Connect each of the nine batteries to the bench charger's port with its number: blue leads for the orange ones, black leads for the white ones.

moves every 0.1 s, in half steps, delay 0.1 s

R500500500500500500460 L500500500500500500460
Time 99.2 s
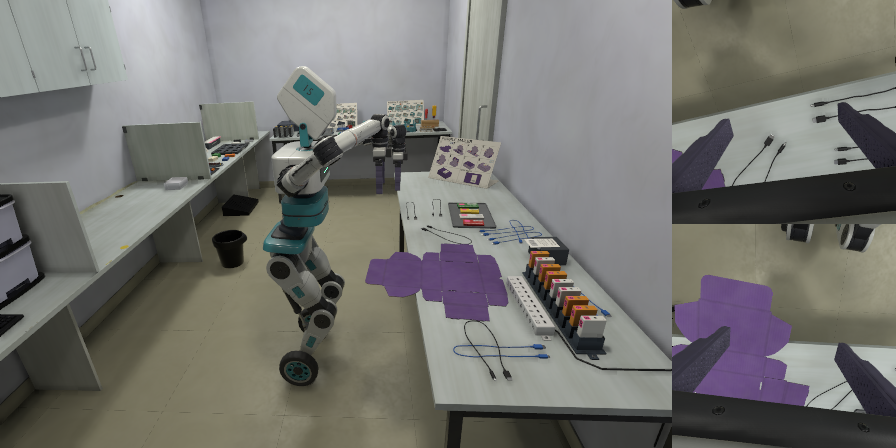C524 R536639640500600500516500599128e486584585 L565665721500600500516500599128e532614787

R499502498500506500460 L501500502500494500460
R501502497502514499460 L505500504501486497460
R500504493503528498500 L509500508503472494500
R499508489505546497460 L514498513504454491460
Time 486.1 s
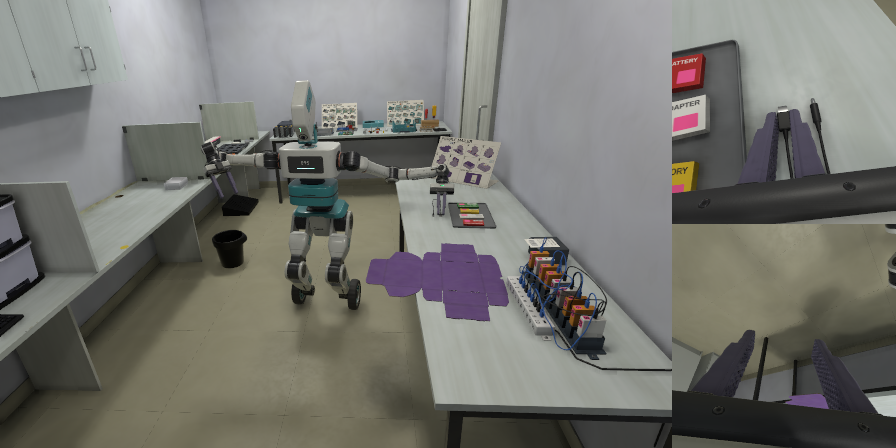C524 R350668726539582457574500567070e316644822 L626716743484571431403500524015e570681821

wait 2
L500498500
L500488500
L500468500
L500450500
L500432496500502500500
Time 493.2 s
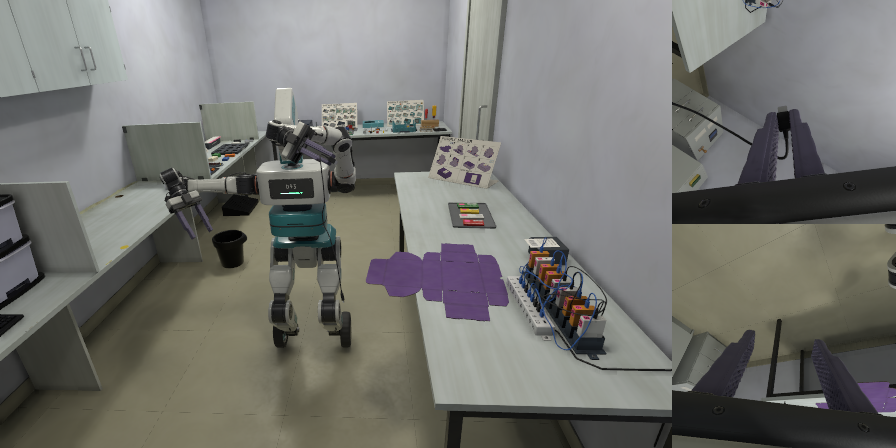C524 R353668605546582465561500579070e301644698 L490584555574526438553421530015e496587646

B559501515
B555501514
B550500512
B545500511
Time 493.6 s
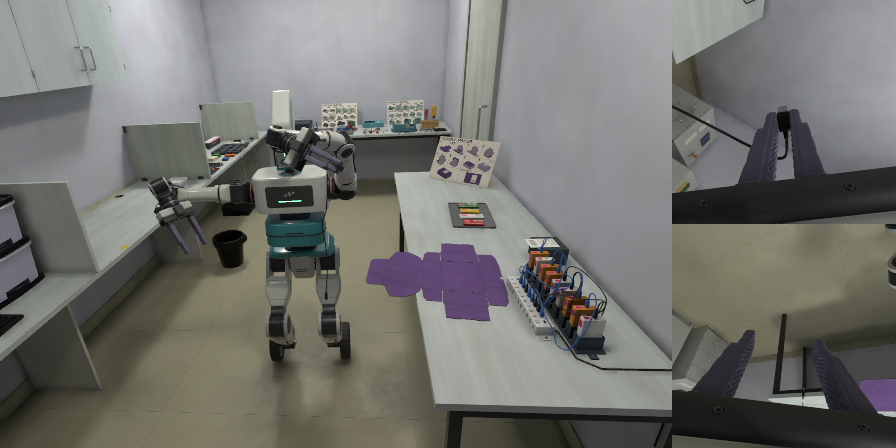C524 R357668575547582467557500582070e301644665 L496584532576526441552421532015e498587623

B539500510
B533501508
B526501506
B518500505
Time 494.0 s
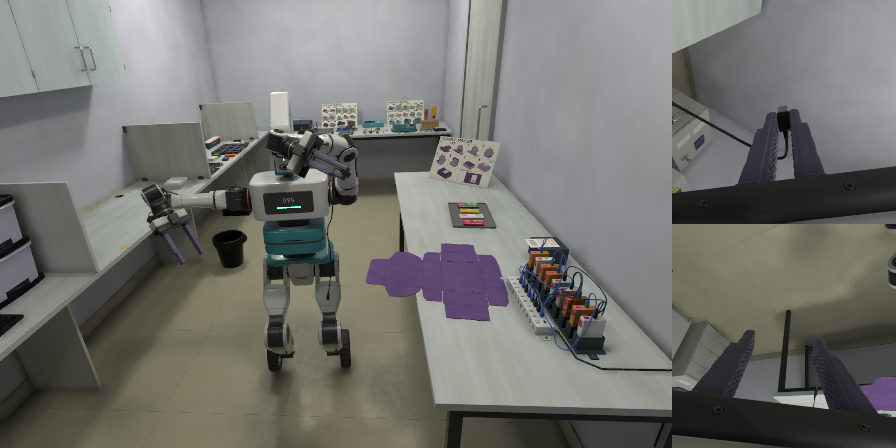C524 R360668556548582469555500583070e302644643 L500584517578526443551421534015e500587607

B511500503
B505500502
B506500508
B513500520
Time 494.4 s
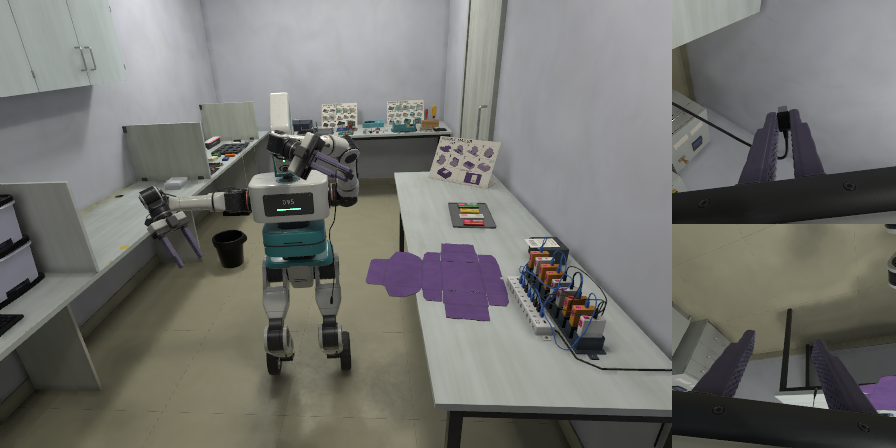C524 R362668551548582469554500584070e303644636 L502584513579526444550421534015e501587602

B523500535
R504502495 L504504495 B532501548
B539502558
L504502500500498500500 B544503565
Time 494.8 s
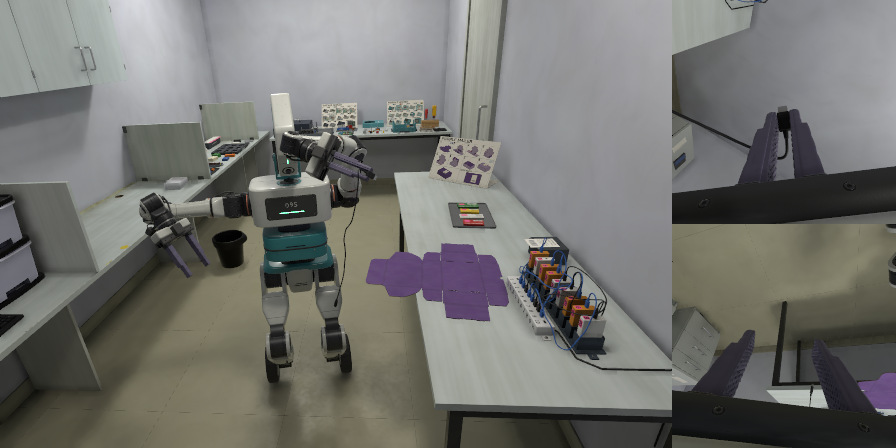C524 R376668532552582475544500590070e306644614 L520584511585526454546421540015e507587599

B547503570
B548503572
R502500499 B547503571
L501498502 B544503566
